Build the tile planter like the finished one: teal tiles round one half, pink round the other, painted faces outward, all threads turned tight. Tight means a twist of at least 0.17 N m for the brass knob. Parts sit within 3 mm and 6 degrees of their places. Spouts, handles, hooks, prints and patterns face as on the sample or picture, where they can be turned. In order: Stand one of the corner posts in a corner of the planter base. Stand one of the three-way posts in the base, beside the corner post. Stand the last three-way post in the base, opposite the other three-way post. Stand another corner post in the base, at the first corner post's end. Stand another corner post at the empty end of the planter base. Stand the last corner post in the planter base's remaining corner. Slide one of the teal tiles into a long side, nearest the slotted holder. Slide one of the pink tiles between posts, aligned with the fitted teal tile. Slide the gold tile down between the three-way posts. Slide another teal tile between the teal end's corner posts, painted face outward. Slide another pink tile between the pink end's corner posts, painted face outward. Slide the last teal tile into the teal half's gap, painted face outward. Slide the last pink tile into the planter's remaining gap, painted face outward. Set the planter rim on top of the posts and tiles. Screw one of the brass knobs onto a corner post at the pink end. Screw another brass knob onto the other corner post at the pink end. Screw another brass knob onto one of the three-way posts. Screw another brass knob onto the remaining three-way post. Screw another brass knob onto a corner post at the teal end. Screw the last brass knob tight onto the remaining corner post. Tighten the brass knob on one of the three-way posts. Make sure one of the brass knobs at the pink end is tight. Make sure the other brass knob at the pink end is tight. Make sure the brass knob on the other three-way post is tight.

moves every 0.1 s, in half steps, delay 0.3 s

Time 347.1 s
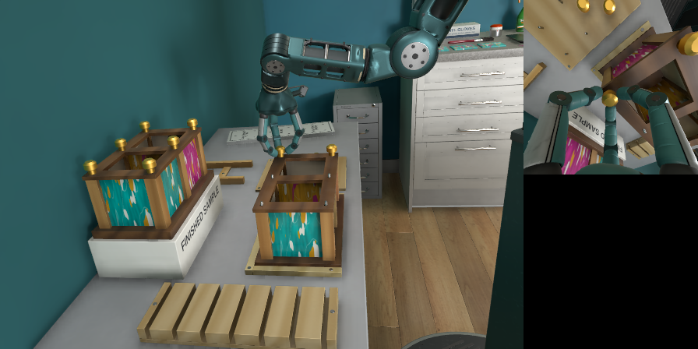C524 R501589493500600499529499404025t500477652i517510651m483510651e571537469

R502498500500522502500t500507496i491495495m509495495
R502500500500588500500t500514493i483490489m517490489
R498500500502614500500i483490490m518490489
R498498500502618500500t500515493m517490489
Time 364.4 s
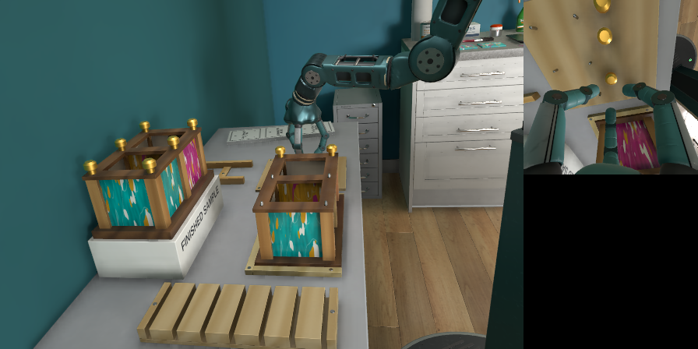C524 R518608526501600499564498423041t500471652i525515652m475514652e585542480

R500502498
hold
R500500500
hold
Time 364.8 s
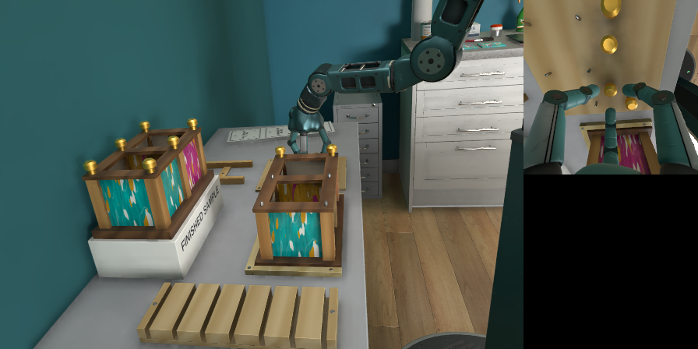C524 R519613528500600500570500428041t500471652i525515652m475514652e586542480

hold
hold
R498506500
R498514500500498500500t500502500i498499500m502499500
R498526500t500504500i496498500m504498500
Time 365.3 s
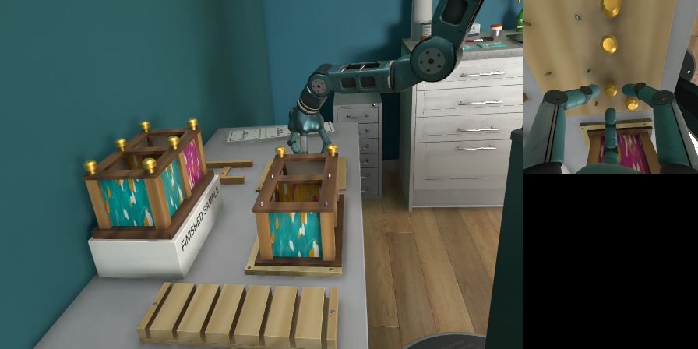C524 R519613528500600500569500428041t500471652i525515652m475514652e586542480

R500532500
R500528500502500502500t500504500i496498500m504498500
R500520500t500504500i496498500m504498500
Rt500504500i496498500m504498500
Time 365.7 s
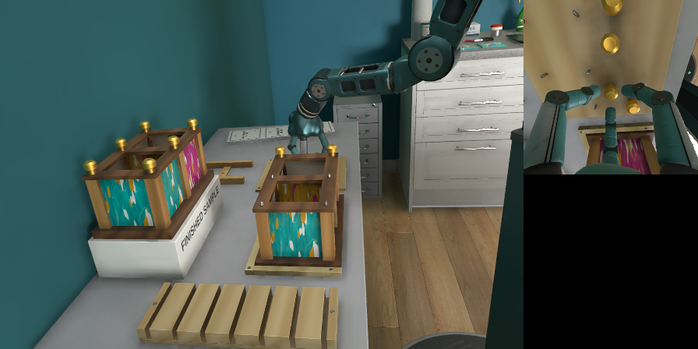C524 R519617527500600500570500429036t500474652i523513652m477513652e585542481

R500502500t500504500i496498500m504498500
Rt500504500i496498500m504497500
Rt500504501i496497500m504497500
Rt500502501i499500500m501500500
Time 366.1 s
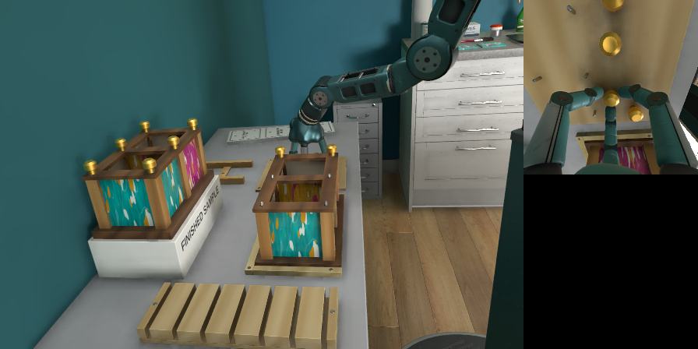C524 R519620528499600500570501429026t500479652i519511652m481511652e584541481

Rt500502499i495497498m505497498
Rt500505496i491495495m509495495
Rt500508495i488493493m512493493
Rm511494494
Rt500507497i489494495
hold
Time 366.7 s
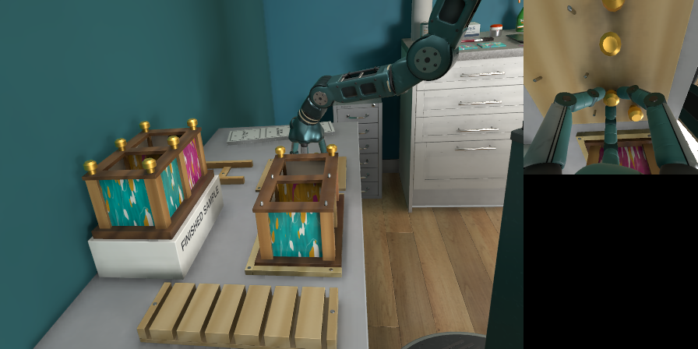C524 R519620527499600500570501429021t500481652i517510653m484509653e585541481

hold
hold
R500490500
R500476498
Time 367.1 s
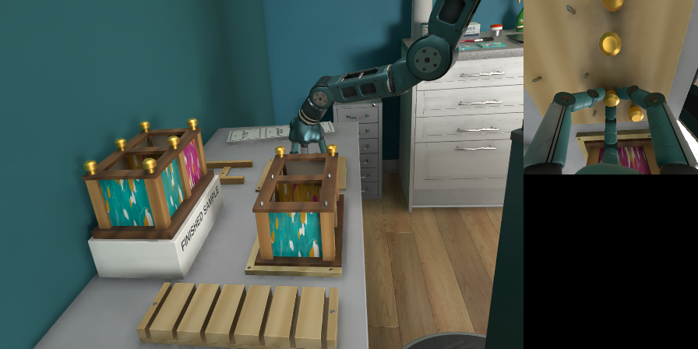C524 R519620527499600500570501429020t500482652i516509652m484509652e585541481

R501454484500494498500
R501432464500488498500
R502410435500480498500
R502398411500474498500
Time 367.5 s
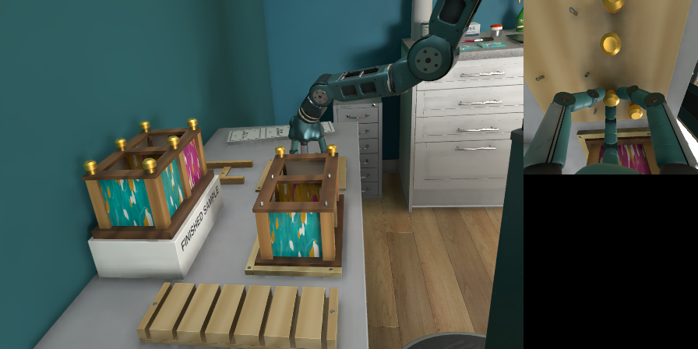C524 R519618527499600500570501429020t500482652i516509652m484509652e585542481

R503398393498470498500
R505404385498468498500
R506418375498468500500
R507432369498466500500
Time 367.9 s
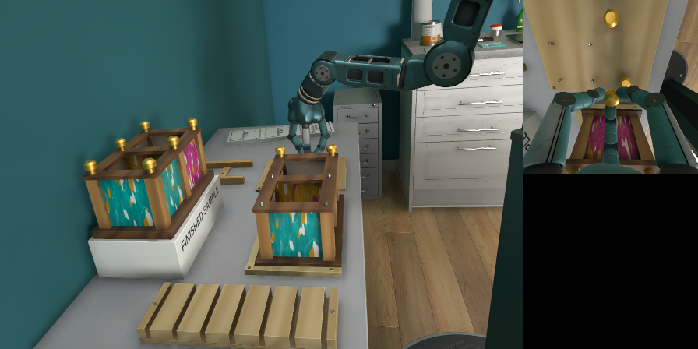C524 R519601515500600501579501438020t500482652i516509652m484509652e592544474

R511450360496464499500
R513464360496464499500
R515482371496466499500
R512494390496470499500
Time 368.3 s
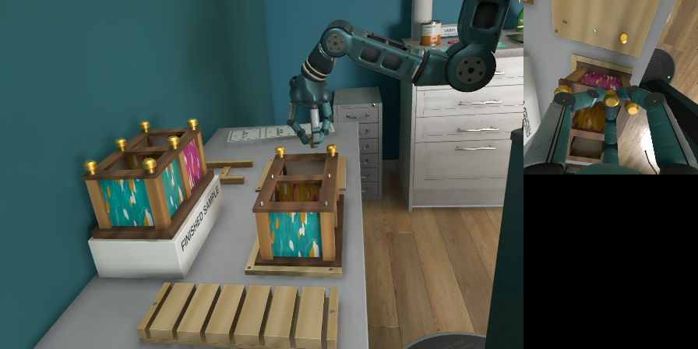C524 R521584490500600502591501458020t500482652i516509652m484509652e598546468

R510510421498476500500
R507520448498484500500
R505522474498492500500
R500518490
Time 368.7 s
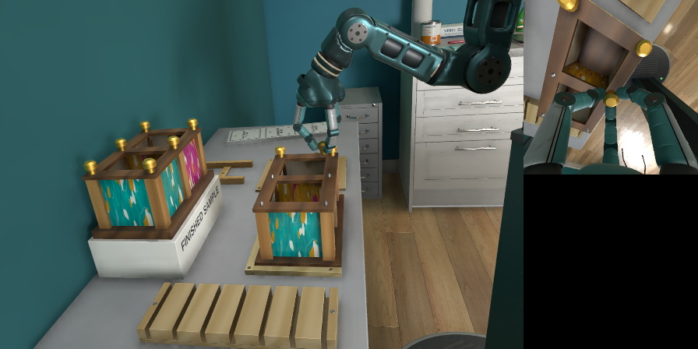C524 R524579464500600500598500481020t500482652i516509652m484509652e602546465

R500510498
R500504500500500500500
hold
hold
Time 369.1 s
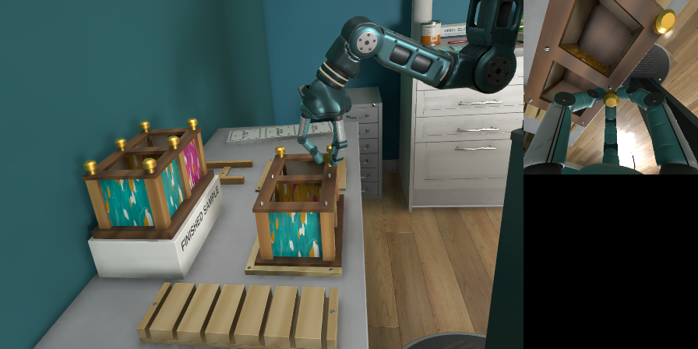C524 R525583457500600500599500488020t500482652i516509652m484509652e604547464

hold
R500502500
R500506500
R500508500
R500508500
R498508500
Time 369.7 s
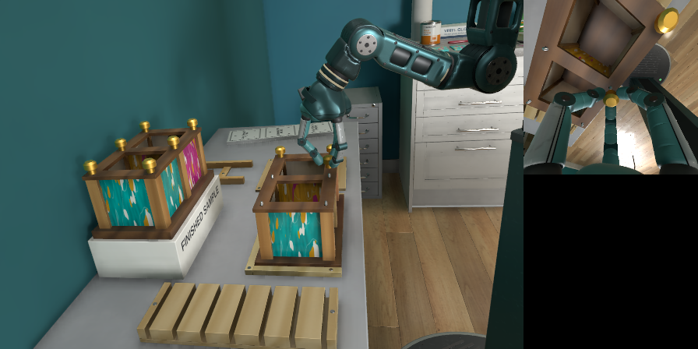C524 R525583457500600500599500488020t500482652i516509652m484509652e604547464

R498510500
R498510500
R500510500
R500508500
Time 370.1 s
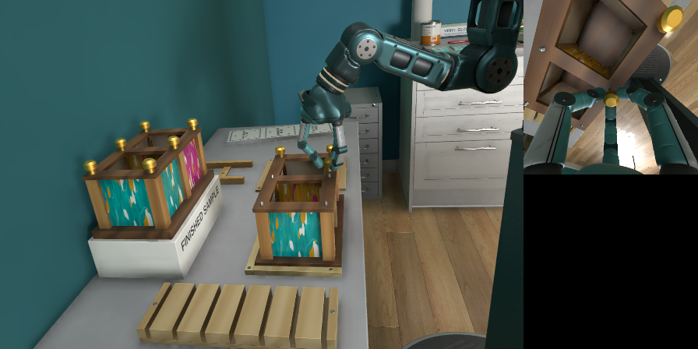C524 R524585457500600500599500488020t500482652i516509652m484509652e604547464

R500508500
R500510500
hold
hold
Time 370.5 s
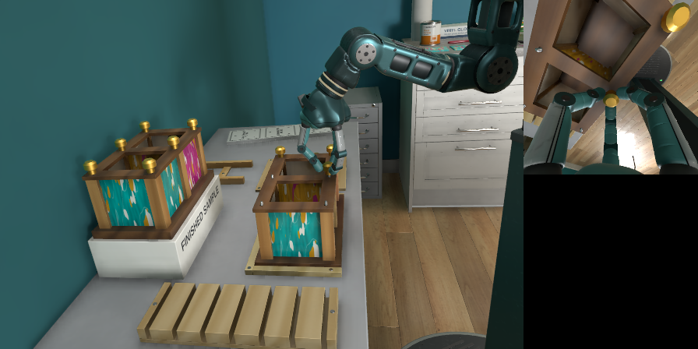C524 R524587457500600500599500488020t500482652i516509652m484509652e605547465

R500502500500544500500t500509496i487491492m513492493
R500502500500590500500t500516492i478486486m521487487
R498502500500614500500t500521489i473483481m527484482
R498502500500616500500t500521488i473483481m527484481
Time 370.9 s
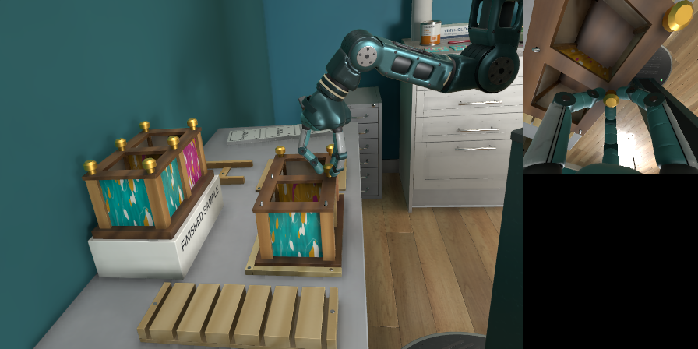C524 R524588457500600500599500488020t500482651i516509652m484509652e605547465

R498500500500616500500i473483481
R500500500500610500500i473483481
R498500500500570500500t500520489i473483481
R498500500500528498500
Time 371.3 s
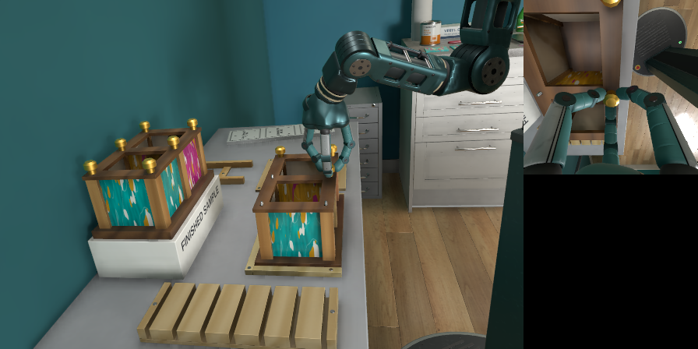C524 R524588457500600499568500427018t500483651i516509652m485509652e598546462

hold
hold
R500500498500452500500t500516492i479487487m520488487
R500500498500406500500t500505498i492495497m507496497
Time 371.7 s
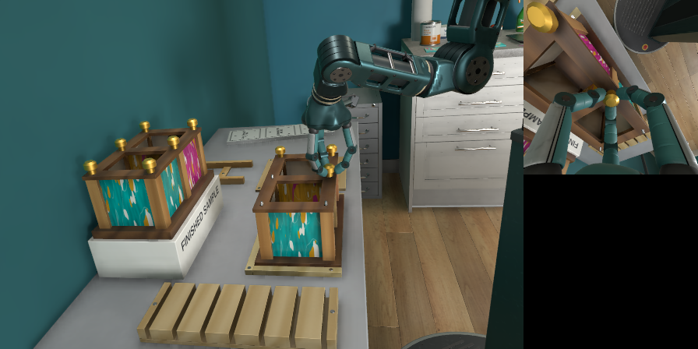C524 R524588457500600500522500402018t500483651i516509652m485509652e590544459

R500502498500384500500t500499500i501500500m499500500
R500502500500384500500t500499501i499499500m501500500
R500502498500384500500t500503499i494497497m506497497
R500502500500398502500t500507497i489494495m511494495
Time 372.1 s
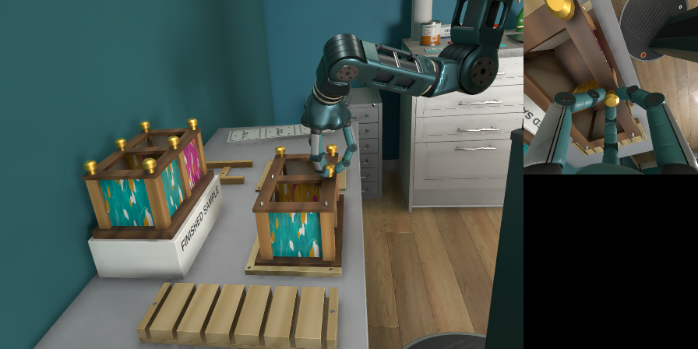C524 R524588457501600500551500414019t500482651i516509652m485509652e595545461

R500502500498474502500t500510496i487492494m513493494
R500500500500560500500
R498500500500608500500t500509496i488493494m511493494
R498502500500618500500t500507497i491495496m508495496
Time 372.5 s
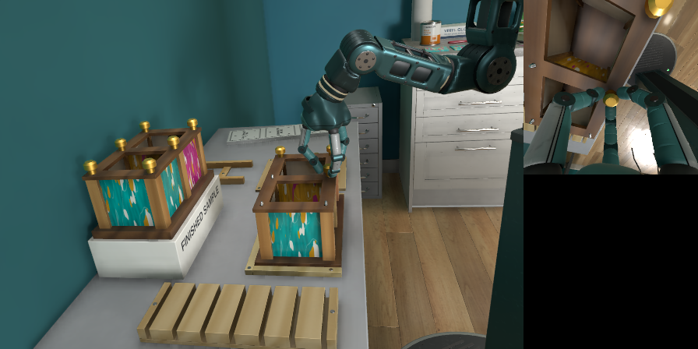C524 R525588457501600500597499476021t500481652i517510652m485509652e604547464

R500502500500618500500t500502499i497498499m503498499
R500500500502602500500t500499500i501500500m499500500
R500500500502524500500t500499500m499501500
R500502500500440498500t500498500i502501500m498501500
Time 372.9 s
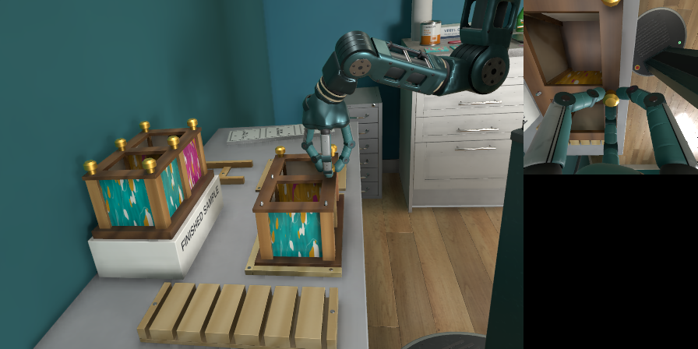C524 R524588457500600499568499427020t500481652i516509652m485509652e598546462

R502502500500394498500t500498500m498501500
R502500500500384500500t500499500i499500500m499500500
R502498500500384502500t500506498i492495497m507496497
R500498502500398502500t500512495i485491492m515491492
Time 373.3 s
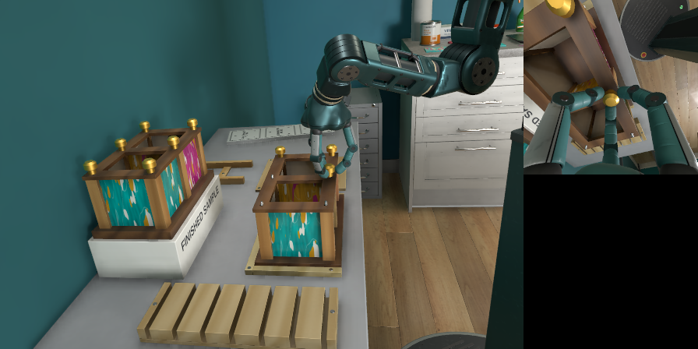C524 R524589457500600500551499414024t500479652i518511653m483510652e595545461

R498500502500474502500t500518492i478488487m521488487
R498500500500560500500t500516493i481489488m519489489
R498498500500608500500t500514494i482490490m517490490
R498498500500618500500t500510495i487492493m513493493
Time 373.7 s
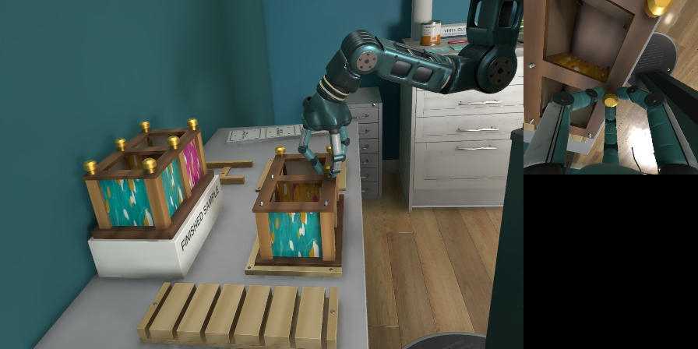C524 R525589457501600500597499476020t500480652i516509652m485509651e604547464

R498498500500618500500t500504499i495497498m504497498
R498498502502604500500t500499500i501500500m499500500
R500498502502526500500t500499500m499501500
R500500500500442498500t500498499i501501499m499501499
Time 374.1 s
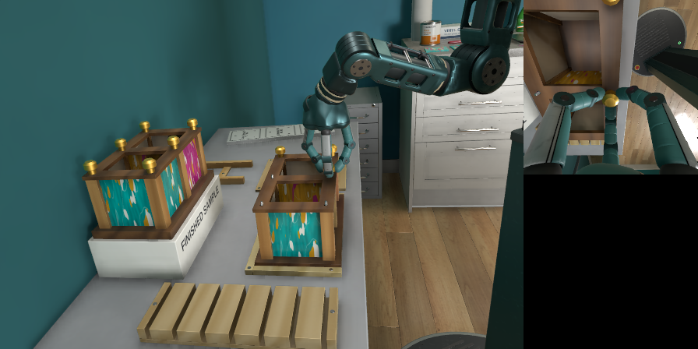C524 R525589457500600499568499427019t500481652i516509652m486508651e598546462

R502500500500394498500t500498499i501500499m498501499
R502500502500384500500t500499500i501500500m500500501
R502500502500382502500t500506499i492495497m506496498
R500500502500398502500t500515494i481489490m517490491
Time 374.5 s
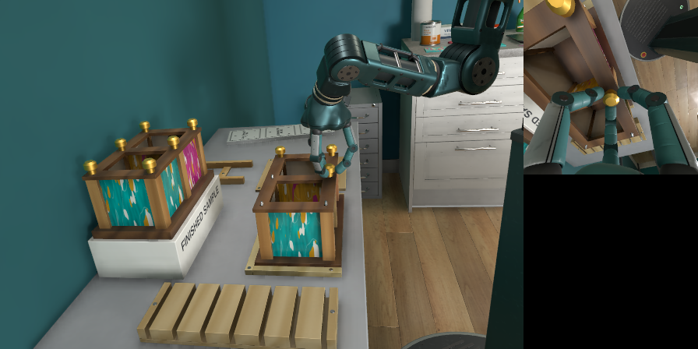C524 R524589457500600499551499414024t500479652i518510652m484509651e595545461

R500500502502476502500t500521489i473484482m525485482
R500500500500560500500t500519490i475486484m524486484
R498500500500608500500t500517492i477487486m522487486
R498498500500618500500t500512494i483490490m516491490
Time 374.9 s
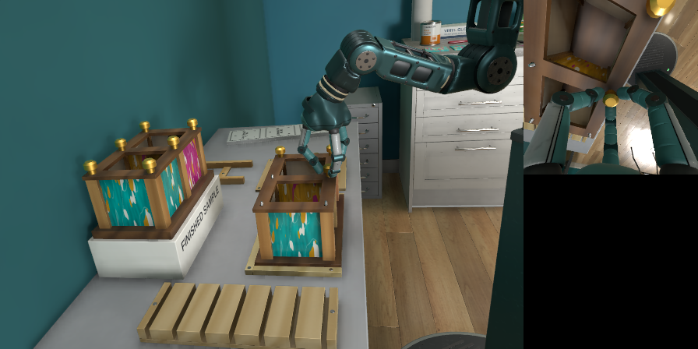C524 R525589457501600500597499476020t500481651i516509651m485509651e604547464

R500498500502618500500t500504498i494496497m506497497
R500498500502602500500t500499500i501500500m499500500
R500498500500526500500t500499500m499501500
R500500500500440498500t500499500i501501500m499501500
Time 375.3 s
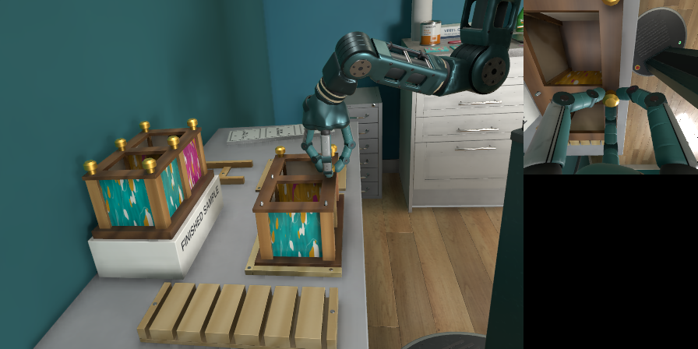C524 R524589457500600499568499427019t500481651i516509651m486508650e598546462

R502500500500392498500
R502500502500384500500t500497501i502501501m499500502
R502500502498384502500t500502499i496498498m503498499
R500500502500398502500t500511495i485491492m514492492
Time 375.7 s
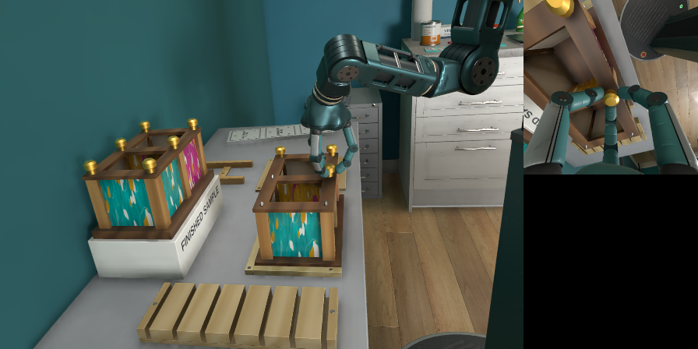C524 R524589457500600500551499414023t500479651i518510652m484509651e595545461

R498500500500474502500t500520490i475485484m524486484
R498500500500560500500t500520490i474485483m525486483
R498498500500608500500i475486484
R498498500502618500500t500514494i481489489m518489489
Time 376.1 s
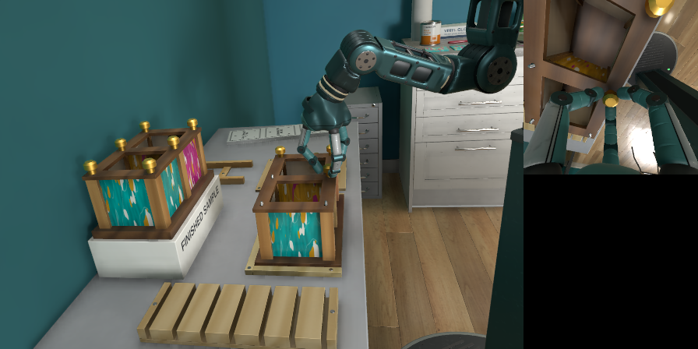C524 R525589457501600500597499476021t500480651i516510651m485509651e604547464

R498498500502618500500t500505498i493496497m507496497
R500498500500612500500t500499500i501500500m499500500
R500498500500574500500t500499500m499501500
Ri501500499
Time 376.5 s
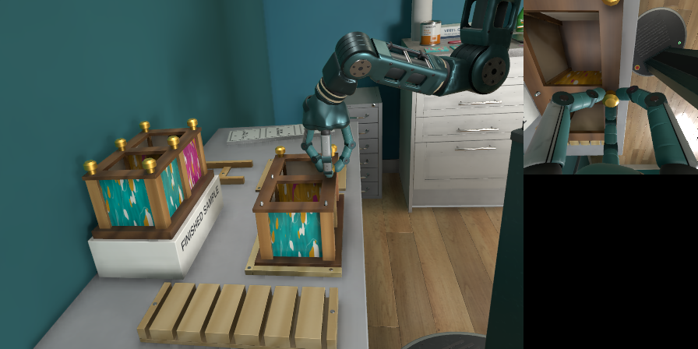C524 R525589457500600499568499427019t500482650i516509650m486508650e598546462

Rt500500499
hold
hold
hold
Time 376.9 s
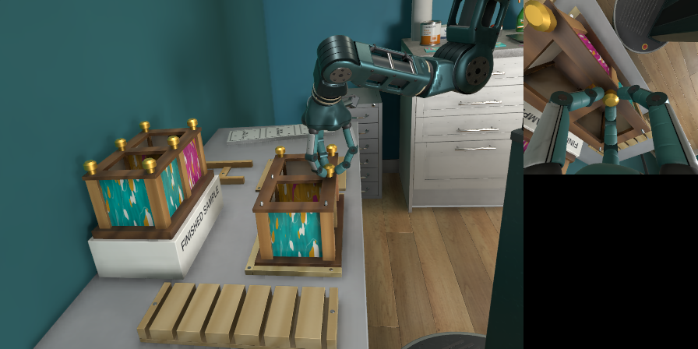C524 R524589457500600499522500402023t500479651i518510651m484509651e590544459

R500500500500454500500
R500500500500408500500t500501500m501499499
R502500502500384500500
R504500503500384500500t500495502i504502502m499500502
